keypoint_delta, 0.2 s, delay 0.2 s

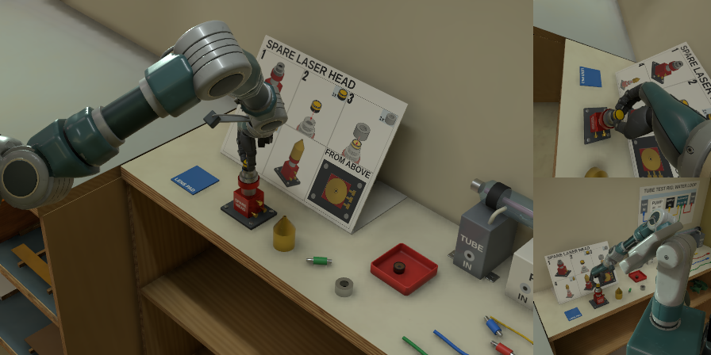R -25 1083 1528, 0 100 1, -18 0 98, 16, tips 15 31 124, 24 63 125, 6 61 125, -10 42 56, -22 42 51. Base. Camera 1222, 1 59 81, 100 -1 0

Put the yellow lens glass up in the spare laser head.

R500505500498500515503500486t502512496i499492498m500494498r500500500l500500500 B500500500
